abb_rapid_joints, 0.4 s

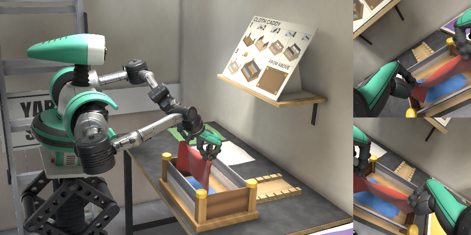R joints 92 106 -74 128 -91 62 -153, 407 -372 1031, 0 12 -99, 100 0 0, 0, tips 13 46 120, 22 42 123, 7 57 123, -10 43 56, -22 41 51. L joints 111 -6 -90 93 66 -89 102, 408 -206 1032, 0 -11 -99, -100 0 0, 0, tips 13 -49 118, 22 -41 122, 5 -55 122, -10 -43 56, -22 -42 51. Torso joints 242. Base. Camera -215 -1569 1660, 37 87 -34, 92 -38 2
T_ROB_R: MoveAbsJ [92.3,106.3,-73.8,128.4,-91.1,61.8,-152.9], vmax, fine, tool0;
T_ROB_R: g_MoveTo 0.0;
T_ROB_R: Set_thumb [12.9,46.1,120.2];
T_ROB_R: Set_index [22.0,41.9,122.6];
T_ROB_R: Set_middle [7.4,57.3,122.7];
T_ROB_R: Set_ring [-10.4,42.8,55.9];
T_ROB_R: Set_little [-21.7,41.4,50.8];
T_ROB_L: MoveAbsJ [111.0,-6.4,-89.8,92.8,65.9,-88.9,102.3], vmax, fine, tool0;
T_ROB_L: g_MoveTo 0.0;
T_ROB_L: Set_thumb [12.8,-48.9,117.9];
T_ROB_L: Set_index [22.0,-41.3,122.2];
T_ROB_L: Set_middle [4.9,-55.2,121.7];
T_ROB_L: Set_ring [-10.1,-43.1,55.8];
T_ROB_L: Set_little [-21.9,-41.9,50.8];
Set_torso [242.2];
Set_base [0.0,0.0,0.0];

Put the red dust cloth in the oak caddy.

T_ROB_R: MoveAbsJ [91.0,108.5,-75.6,130.2,-92.2,58.9,-153.0], vmax, fine, tool0;
T_ROB_R: Set_thumb [19.4,71.4,105.8];
T_ROB_R: Set_index [16.9,29.1,115.4];
T_ROB_R: Set_middle [5.7,44.7,116.6];
T_ROB_R: Set_ring [-10.6,43.1,55.7];
T_ROB_R: Set_little [-21.2,40.9,51.2];
T_ROB_L: MoveAbsJ [109.7,-6.4,-91.0,94.5,64.6,-88.8,104.3], vmax, fine, tool0;
T_ROB_L: Set_thumb [18.5,-67.0,107.5];
T_ROB_L: Set_index [16.7,-29.6,115.5];
T_ROB_L: Set_middle [4.9,-46.9,117.6];
T_ROB_L: Set_ring [-10.2,-43.4,55.6];
T_ROB_L: Set_little [-21.5,-41.6,51.2];
Set_base [-0.1,-0.2,0.0];
